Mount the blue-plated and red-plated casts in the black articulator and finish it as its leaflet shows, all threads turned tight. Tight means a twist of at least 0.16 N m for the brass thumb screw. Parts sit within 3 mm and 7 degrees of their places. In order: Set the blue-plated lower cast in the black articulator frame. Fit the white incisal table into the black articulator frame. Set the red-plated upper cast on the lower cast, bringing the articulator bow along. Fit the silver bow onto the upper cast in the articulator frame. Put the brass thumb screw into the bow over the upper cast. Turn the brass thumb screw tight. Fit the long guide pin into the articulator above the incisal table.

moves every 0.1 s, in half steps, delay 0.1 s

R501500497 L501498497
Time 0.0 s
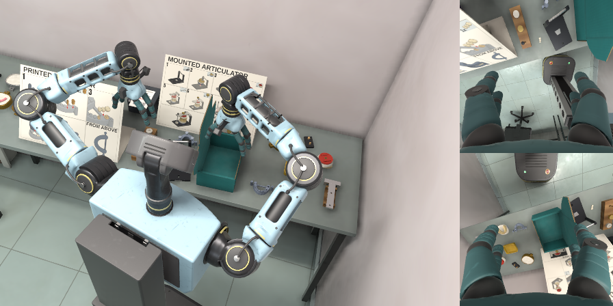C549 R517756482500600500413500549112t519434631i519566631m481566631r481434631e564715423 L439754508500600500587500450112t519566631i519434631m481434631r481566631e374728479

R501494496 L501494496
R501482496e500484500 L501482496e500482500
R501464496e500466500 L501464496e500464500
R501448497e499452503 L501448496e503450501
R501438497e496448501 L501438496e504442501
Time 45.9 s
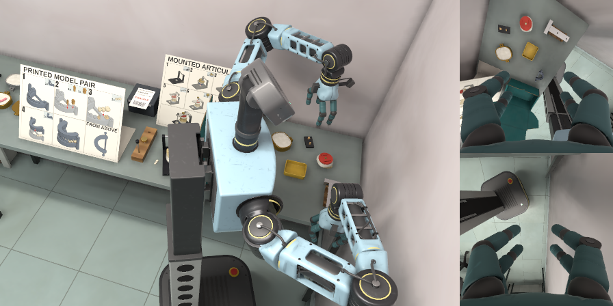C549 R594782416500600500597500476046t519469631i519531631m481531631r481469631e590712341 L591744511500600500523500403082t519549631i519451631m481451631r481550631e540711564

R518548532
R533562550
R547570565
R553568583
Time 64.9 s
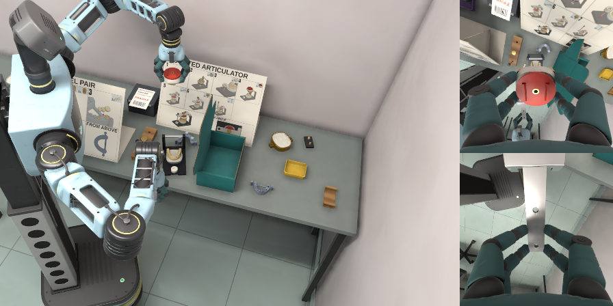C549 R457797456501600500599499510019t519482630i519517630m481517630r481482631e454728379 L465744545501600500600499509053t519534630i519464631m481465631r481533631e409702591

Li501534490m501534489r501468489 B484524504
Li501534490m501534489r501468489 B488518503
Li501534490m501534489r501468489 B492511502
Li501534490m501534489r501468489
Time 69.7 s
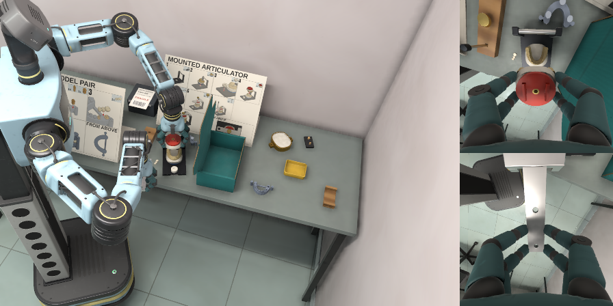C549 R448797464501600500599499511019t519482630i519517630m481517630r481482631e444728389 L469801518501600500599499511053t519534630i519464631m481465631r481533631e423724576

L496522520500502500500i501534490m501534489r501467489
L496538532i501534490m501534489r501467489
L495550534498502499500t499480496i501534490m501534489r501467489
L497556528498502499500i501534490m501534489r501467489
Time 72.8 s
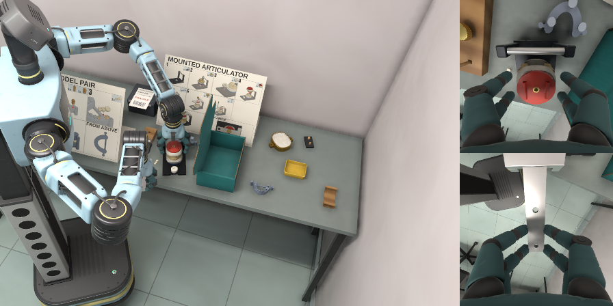C549 R448797465501600500599499511019t519482630i519517630m481517630r481482631e444728389 L469818524501600499600499509072t519544631i519455631m481455631r481544631e422733578

R519504558 L499444522
R530506584 L502440542
R537506608500502500500 L505440566
R544508626e559502623 L507448592
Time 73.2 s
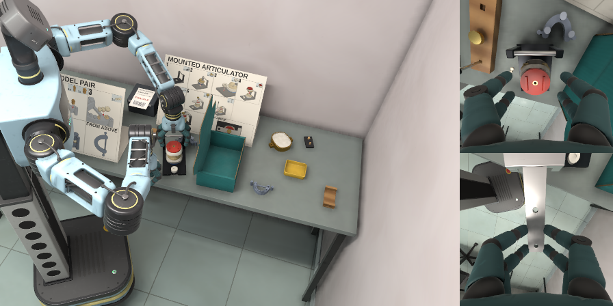C549 R451798473501600500599499511019t519482630i519517630m481517630r481482631e452729399 L469809527501600499600499509072t519544631i519455631m481455631r481544631e420728582

R546510634 L510460617
R547510636 L511470631
R546510634504502497500 L511474635
R541508622 L510478626
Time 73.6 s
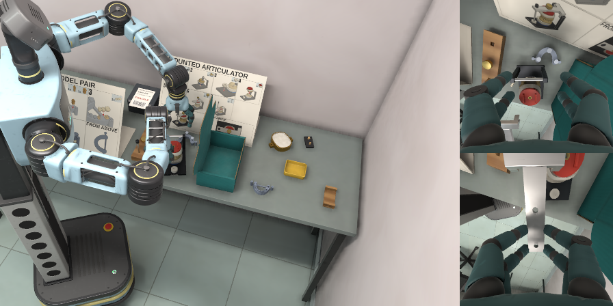C549 R460800496500600499599500510019t519482630i519517630m481517630r481482631e461730422 L471801547501600499600499509072t519544631i519455631m481455631r481544631e413724593

R536506606 L509482607
R527504580 L507486581
R519504553 L505490555
R512500529 L502492530
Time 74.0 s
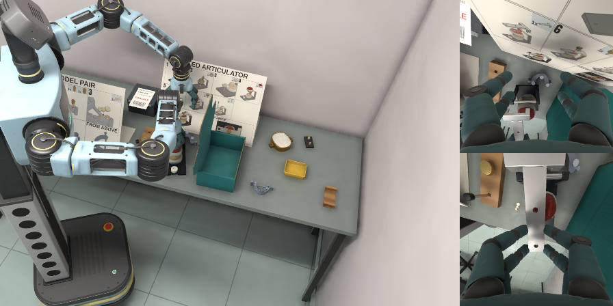C549 R467802517500600499600500509019t519482630i519517630m481517630r481482631e462733441 L474798567501600499600499509072t519544631i519455631m481455631r481544631e406723600

R507498513501500498500 L500496513
hold
hold
L499498497
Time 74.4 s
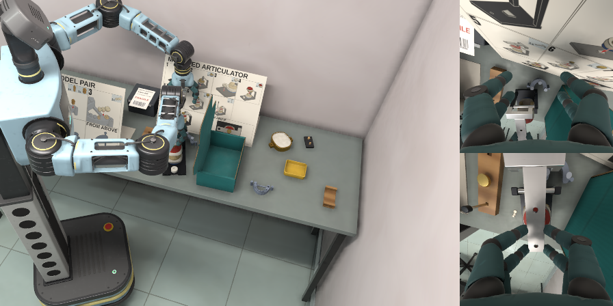C549 R469802521500600500600500509019t519482630i519517630m481517630r481482631e462734446 L474797571501600499600499509072t519544631i519455631m481455631r481544631e404723601

hold
R499502493
R501506485501500503500
R503514472499500506500t500522490i500466480m500466479r500536478e502504488
R505524462495500509500e501506480
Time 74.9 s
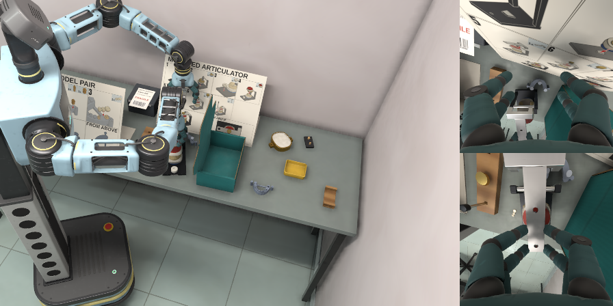C549 R469803520500600500600500509019t519482630i519517630m481517630r481482631e462734445 L474797572501600499600499509072t519544631i519455631m481455631r481544631e405723601

R506532460495500509500
R503534470
R501530482498502504500
R500524491
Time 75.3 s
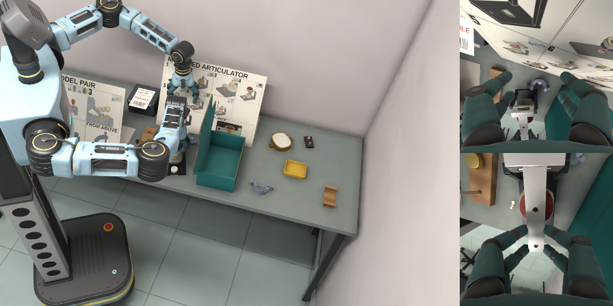C549 R470808514495600497599505509019t519482630i519517630m481517630r481482631e462736441 L474797571501600499600499509072t519544631i519455631m481455631r481544631e405723601

R499520497500500500500
R496518498
R497514496504500500500
R497512496507500499500
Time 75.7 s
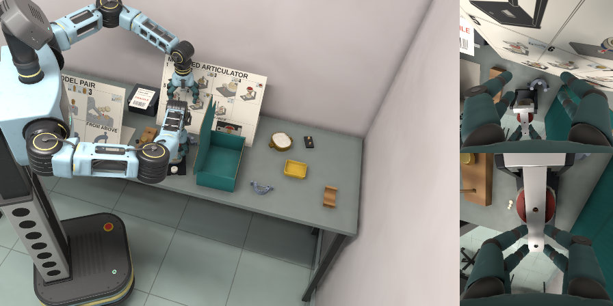C549 R470813513495600497599506509019t519482630i519517630m481517630r481482631e462738442 L474797571501600499600499509072t519544631i519455631m481455631r481544631e405723601

R500510496509500500500
R498508495509500500500
R499504497
hold
